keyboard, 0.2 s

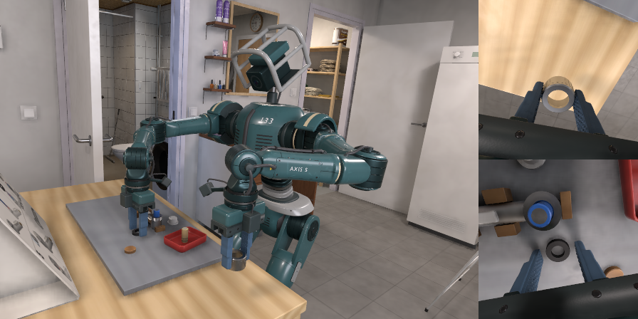R -262 436 855, 1 100 -1, 71 -1 -70, 48. L 20 361 608, 1 100 1, 70 -1 71, 43. Base. Camera 467, 2 24 97, 100 -7 0

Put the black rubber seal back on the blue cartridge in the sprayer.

R> f1 L> x10
